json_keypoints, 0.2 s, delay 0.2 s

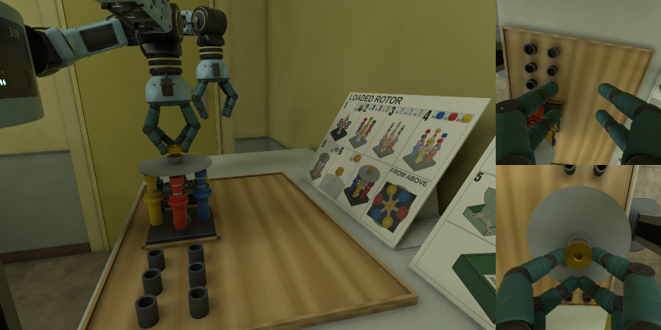R 414 -66 186, 0 0 -100, -100 -5 0, 24, tips 18 -20 131, 19 20 131, -19 6 127, -19 -6 127. L 517 128 227, 0 0 -100, 99 14 0, 44, tips 18 30 131, 19 -30 131, -19 -30 131, -19 30 131. Base. Camera 449 -638 301, 19 94 -28, 98 -21 -3
{"right": {"points": [413.6, -65.8, 306.1, 435.9, -64.8, 186.2, 392.1, -67.1, 186.0], "thumb": [18.1, -19.7, 131.0], "index": [18.6, 20.4, 131.4], "middle": [-18.6, 5.8, 126.7], "ring": [-18.6, -6.5, 126.6]}, "left": {"points": [517.0, 128.2, 347.5, 549.3, 132.1, 227.6, 485.4, 123.3, 227.4], "thumb": [18.4, 30.3, 130.8], "index": [18.6, -30.3, 131.0], "middle": [-18.6, -30.0, 131.2], "ring": [-18.6, 29.9, 130.8]}, "base": [0.0, 0.0, 0.000]}

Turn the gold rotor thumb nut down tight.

{"right": {"points": [430.4, -74.2, 306.4, 438.6, -86.6, 186.5, 422.5, -62.5, 186.4], "thumb": [19.0, -4.4, 126.1], "index": [16.6, -1.6, 122.3], "middle": [-18.6, 0.2, 124.2], "ring": [-18.6, -0.9, 124.1]}, "left": {"points": [516.8, 127.9, 347.6, 549.1, 131.9, 227.7, 485.3, 123.1, 227.6], "thumb": [18.4, 30.4, 130.8], "index": [18.6, -30.2, 130.8], "middle": [-18.6, -30.3, 130.6], "ring": [-18.6, 30.2, 130.7]}}
